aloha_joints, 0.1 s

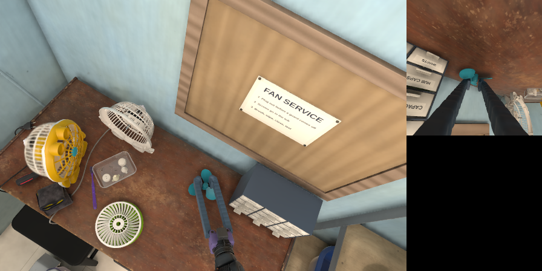R joints 41 75 77 86 56 -147, 921 -327 791, 69 49 -53, -57 82 0, 33. Torso joints 248. Camera 586 -291 1886, 43 6 -90, 48 -86 16
[0.715, 1.309, 1.351, 1.494, 0.970, -2.567, 0.17, 0.248]

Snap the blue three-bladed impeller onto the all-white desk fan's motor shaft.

[0.715, 1.308, 1.351, 1.494, 0.969, -2.566, 0.00, 0.248]
